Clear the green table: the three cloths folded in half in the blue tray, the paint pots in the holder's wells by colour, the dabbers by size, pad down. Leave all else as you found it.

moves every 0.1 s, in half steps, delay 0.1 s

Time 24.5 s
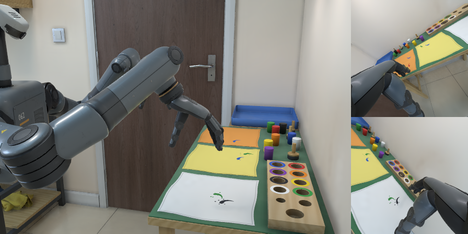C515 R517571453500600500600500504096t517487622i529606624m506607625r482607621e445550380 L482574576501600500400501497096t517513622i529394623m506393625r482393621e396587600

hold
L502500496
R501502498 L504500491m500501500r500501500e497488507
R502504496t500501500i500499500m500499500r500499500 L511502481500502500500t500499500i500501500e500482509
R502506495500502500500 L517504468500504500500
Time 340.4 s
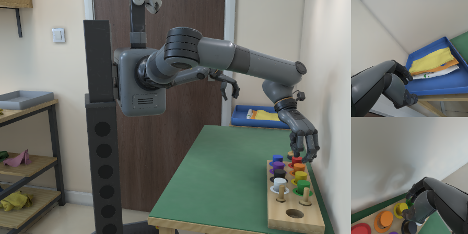C515 R597588474503600497534496406028t516525624i526569625m506569625r487540567e510510461 L575584671517598504404517477037t517480624i526427625m506427625r485427621e463571695

R525504597502500501500
R525504597503500503500e570512529
R525504597e571508536
R524504594e568512539
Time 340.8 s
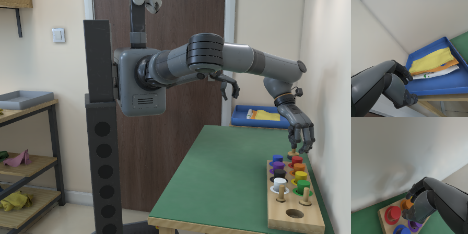C515 R602589495502600498535498406028t516525624i526569625m506569625r487540567e524513465 L575584671517598504404517477037t517480624i526427625m506427625r485427621e463571695

R521506586e561512540
R520504579502498501500
R517502571
R514502561502500501500
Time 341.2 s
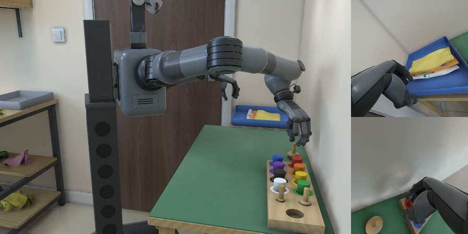C515 R607590514501600499535499406028t516525624i526569625m506569625r487540567e538516474 L575584671517598504404517477037t517480624i526427625m506427625r485427621e463571695

R514502552
R513502545
R508502536
R505500528
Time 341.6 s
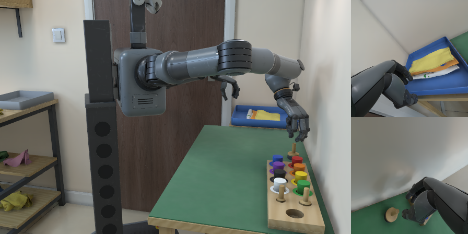C515 R609590525501600499535499406028t516524624i526569625m506569625r487540567e546518481 L575584671517598504404517477037t517480624i526427625m506427625r485427621e463571695

R504500520502500501500
R503500512
hold
hold
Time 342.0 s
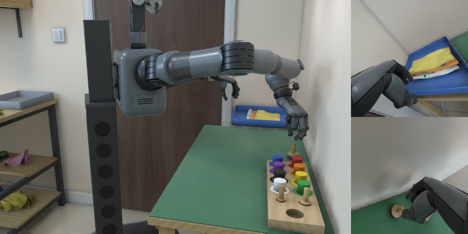C515 R610590529500600500535500406028t516524624i526569625m506569625r487540567e549519485 L575584671517598504404517477037t517480624i526427625m506427625r485427621e463571695

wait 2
R500504500
R500510500
R501516498
R501522498
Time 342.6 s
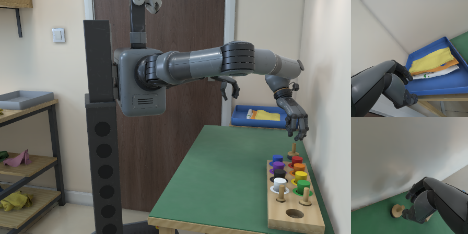C515 R610591529500600500535500406028t516525624i526569625m506569625r487540567e549519485 L575584671517598504404517477037t517480624i526427625m506427625r485427621e463571695

R500524500
R500524500
R500522500
R500518500
